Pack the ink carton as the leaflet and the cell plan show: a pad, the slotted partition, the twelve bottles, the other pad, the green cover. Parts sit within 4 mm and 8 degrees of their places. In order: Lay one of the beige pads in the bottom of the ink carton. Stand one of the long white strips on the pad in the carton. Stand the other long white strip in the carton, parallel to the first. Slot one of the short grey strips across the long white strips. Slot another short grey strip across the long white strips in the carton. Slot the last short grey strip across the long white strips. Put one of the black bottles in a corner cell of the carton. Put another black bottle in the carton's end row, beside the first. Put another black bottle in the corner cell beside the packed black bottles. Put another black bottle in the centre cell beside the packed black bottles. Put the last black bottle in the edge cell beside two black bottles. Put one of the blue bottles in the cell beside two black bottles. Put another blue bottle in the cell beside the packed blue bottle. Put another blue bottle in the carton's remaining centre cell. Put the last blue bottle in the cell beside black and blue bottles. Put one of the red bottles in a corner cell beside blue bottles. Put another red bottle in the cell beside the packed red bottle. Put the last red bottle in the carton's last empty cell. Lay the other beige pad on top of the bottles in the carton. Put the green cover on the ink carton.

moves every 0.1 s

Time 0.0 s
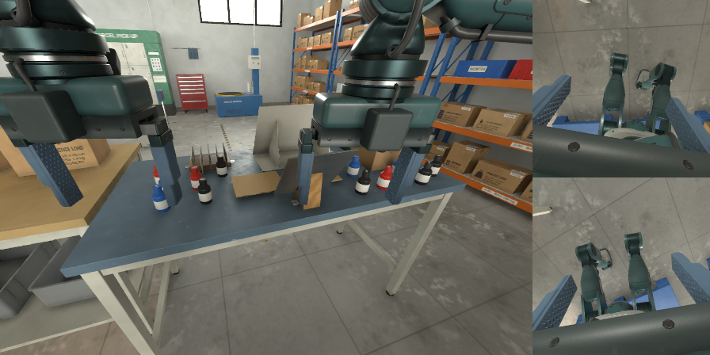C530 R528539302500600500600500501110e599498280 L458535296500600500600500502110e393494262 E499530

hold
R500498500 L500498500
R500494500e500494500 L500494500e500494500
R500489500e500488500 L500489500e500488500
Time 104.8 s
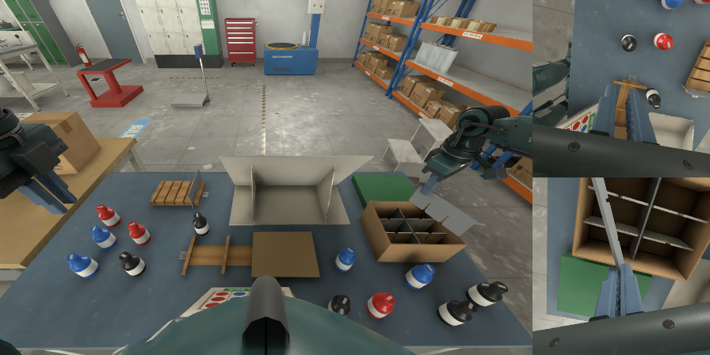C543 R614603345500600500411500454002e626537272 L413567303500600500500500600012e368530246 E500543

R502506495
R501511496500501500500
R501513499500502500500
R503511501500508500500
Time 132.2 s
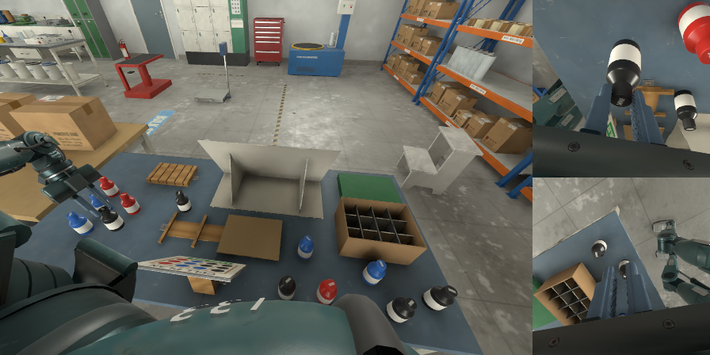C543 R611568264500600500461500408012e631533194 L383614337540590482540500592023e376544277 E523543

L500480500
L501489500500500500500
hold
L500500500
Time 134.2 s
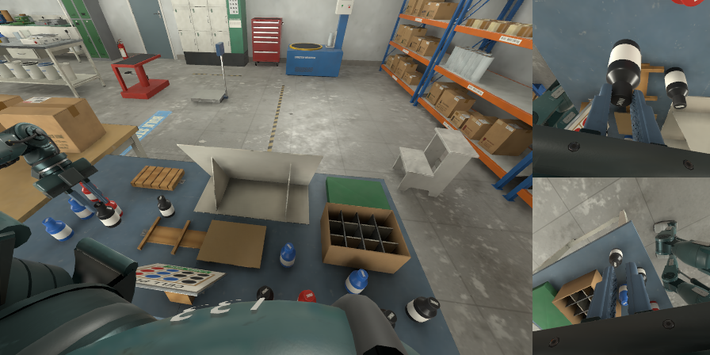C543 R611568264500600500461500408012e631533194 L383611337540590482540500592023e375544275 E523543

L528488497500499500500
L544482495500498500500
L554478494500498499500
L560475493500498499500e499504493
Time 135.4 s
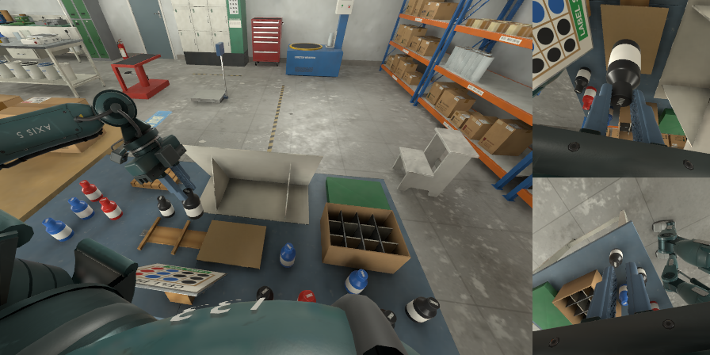C543 R611568264500600500461500408012e631533194 L457588329541590486531500595023e378541284 E523543

L567493493
L568496492500498499500e529485547
L567498492500497499500e535483548
L566499493500497499500e541482547
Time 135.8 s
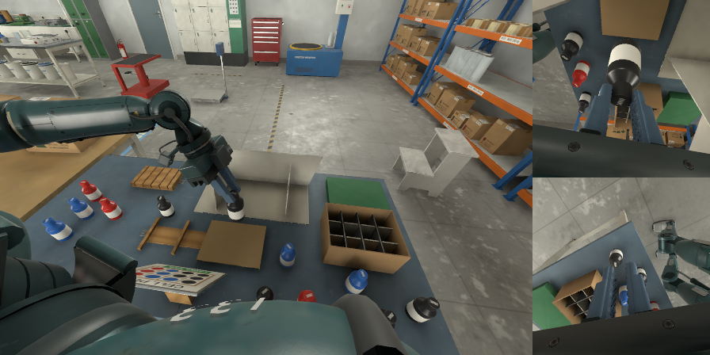C543 R611568264500600500461500408012e631533194 L485586326542590488528500596023e390535304 E523543

L567500492499498499500
L567499493500498499500
L567499493500497499500
L567500493500497499500e564488532
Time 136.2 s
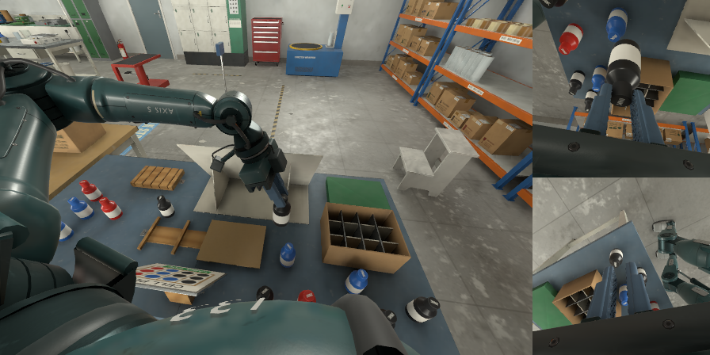C543 R611568264500600500461500408012e631533194 L510586324542590489525500597023e413528322 E523543

L567500492500497499500e566487525
L567500492500497499500e567491519
L567500493500497500500e567496513
L567502493500497500500e568498507
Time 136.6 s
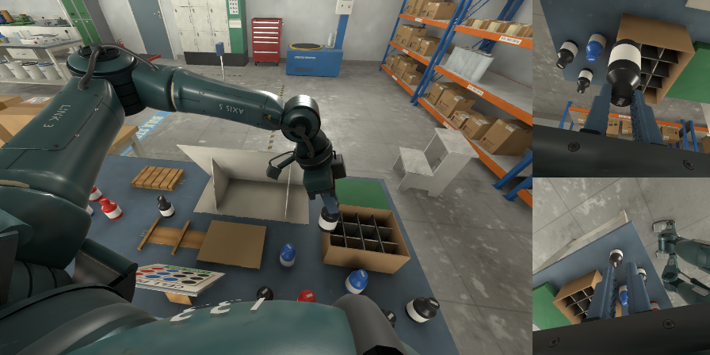C543 R611568264500600500461500408012e631533194 L542586320542590491520500598023e441525331 E523543

L567505493500496499500e568499500
L567509493500497499500
L566513493500498499500
L562517494
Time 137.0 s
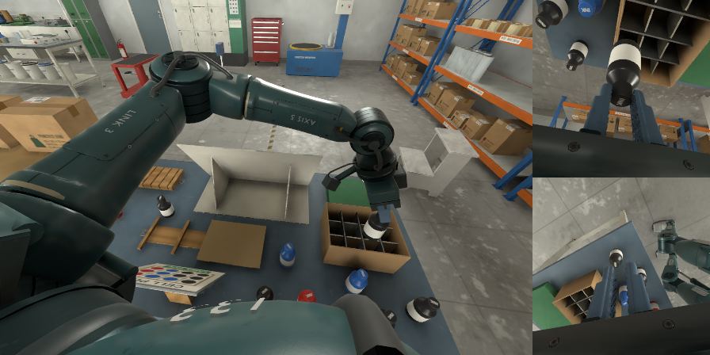C543 R611568264500600500461500408012e631533194 L569590317543590492517501599023e469527329 E523543

L557521494500498500500
L544520495
L529516497501499499500
L514509500
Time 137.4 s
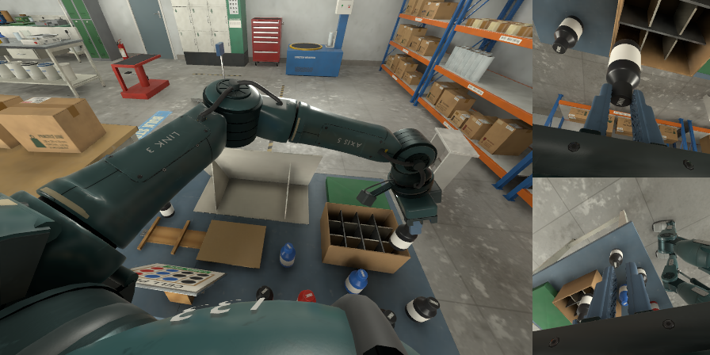C543 R611568264500600500461500408012e631533194 L585598315543590493515501599023e487534323 E523543

hold
L501500501
hold
L500500500500500500507
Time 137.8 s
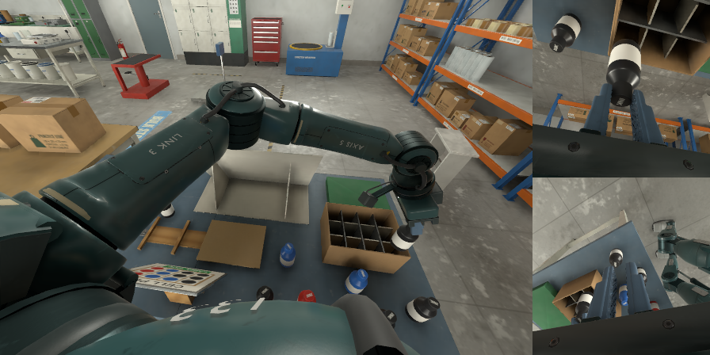C543 R611568264500600500461500408012e631533194 L586598315544590493515500599023e489535323 E523543

L500503501
L499507501
L500515500
L501523499
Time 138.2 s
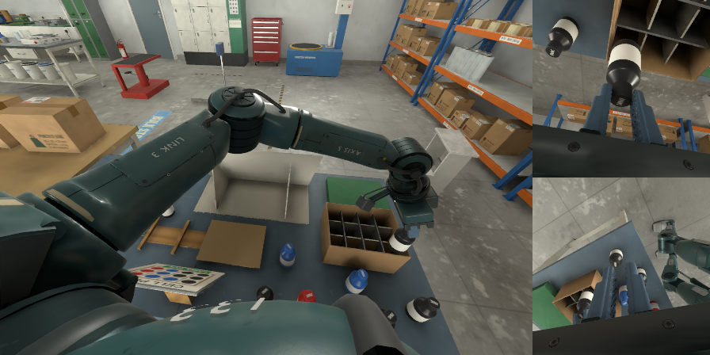C543 R611568264500600500461500408012e631533194 L586603316544590493515500599023e489537323 E523543

L501532499
L500536501
L500535502
L500531501
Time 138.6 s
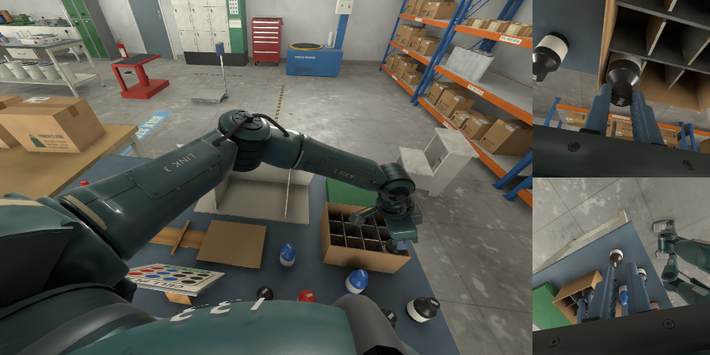C543 R611568264500600500461500408012e631533194 L586618316543590493515500599023e491545321 E523543

L500522499
L499514498
L500508499
L500506500
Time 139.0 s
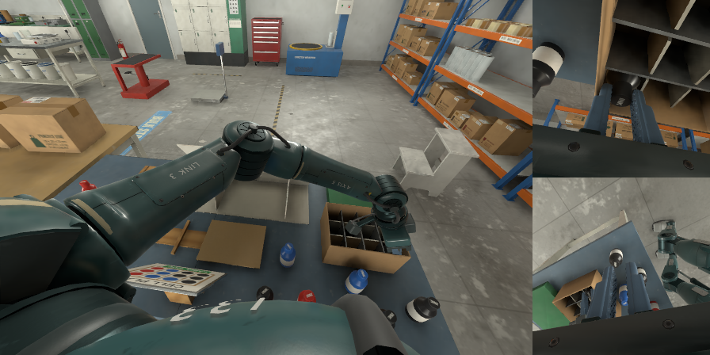C543 R611568264500600500461500408012e631533194 L586624315543590493515500599023e492550320 E523543

hold
hold
hold
L500502500500500500510
L500502501500500500504
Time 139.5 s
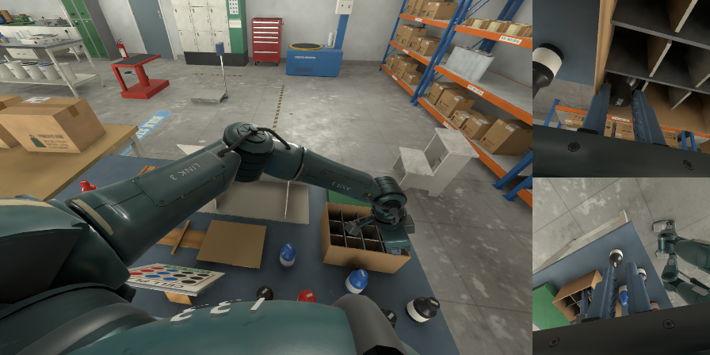C543 R611568264500600500461500408012e631533194 L586625316544590493515500599029e492551320 E523543

L500502501
hold
hold
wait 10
L500489500
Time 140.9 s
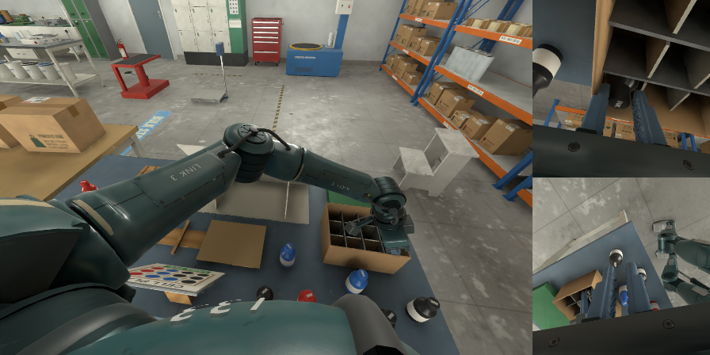C543 R611568264500600500461500408012e631533194 L586625316544590493515500599027e492551320 E523543

L499478500
L495471501
L488472503500500500515
Re500500499 L472481507500499500500e473478515
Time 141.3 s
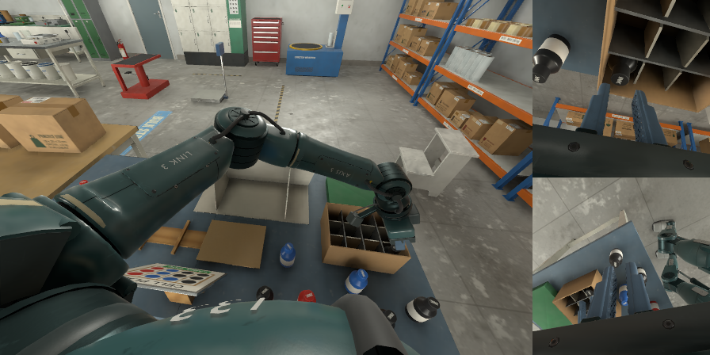C543 R611568264500600500461500408012e631533194 L584614316544590494515500599027e488544323 E523543

L455491511500498500500
L443497514500497500500
L438498514
L435499513499498501500
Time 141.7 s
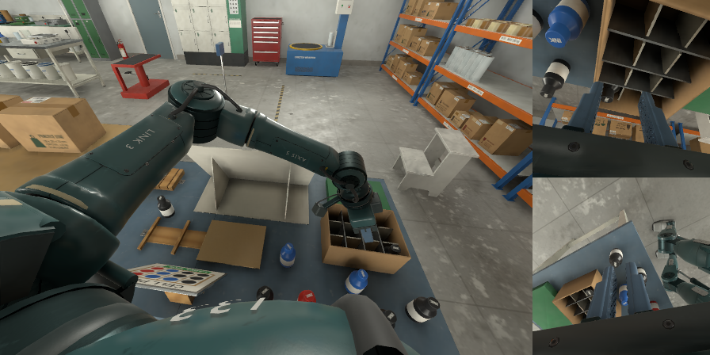C543 R611568264500600500461500408012e631533194 L561612321544590496511499599042e467536331 E523543

L434500512500497501500e440488507
L434500509500497501500e438490502
L434500506500497500500e438492496
L434500502
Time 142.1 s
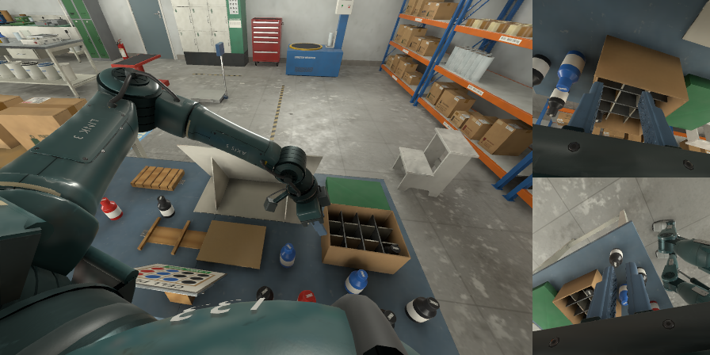C543 R611568264500600500461500408012e631533194 L533611325544590498507499600042e441532332 E523543

L434500499499498501500
L434500496500498501500
L434501495500498501500e435501471
L434501499500498501500e435509462
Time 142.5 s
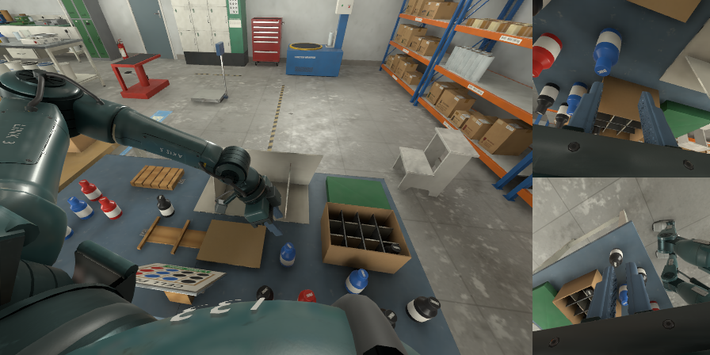C543 R611568264500600500461500408012e631533194 L505611324544590499504500600042e412532323 E523543

L434501506500498501500e435515453
L434502513500497501500
L435502518500497501500
L436502523500497502500
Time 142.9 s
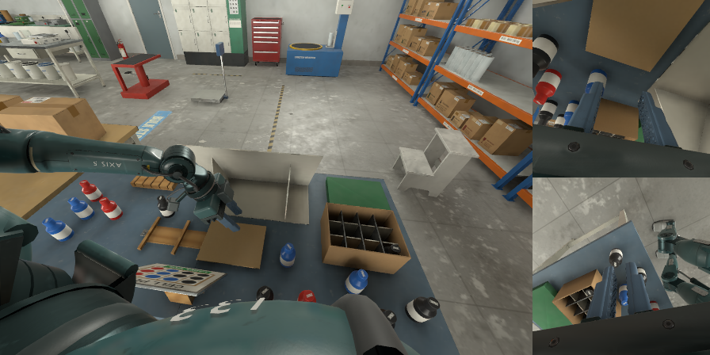C543 R611568264500600500461500408012e631533194 L478611328545589500500500600042e387538301 E523543

L437501526500497502500
L438501528500497501500
L438501529500498501500
L438501530500497501500
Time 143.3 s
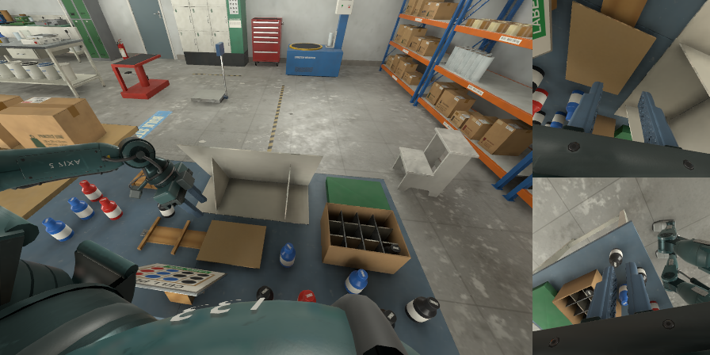C543 R611568264500600500461500408012e631533194 L455611337544590502496500600042e378542285 E523543

L439501529500497501500e495507483
L439501528500497501500
L439501527500497501500
L440501524500497501500
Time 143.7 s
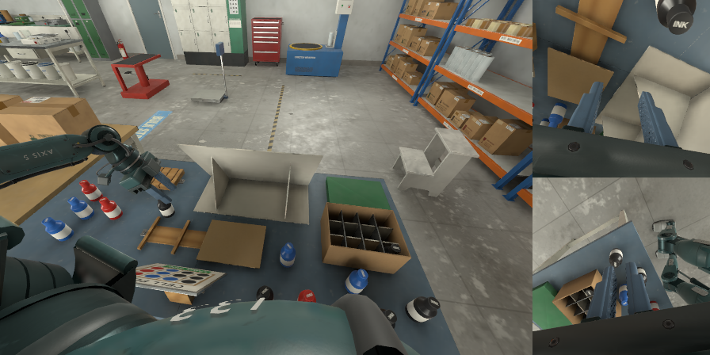C543 R611568264500600500461500408012e631533194 L426611350544590504491500600042e377543280 E523543

L443500521
L455500515500499501500
L469500510500499501500
L485500505
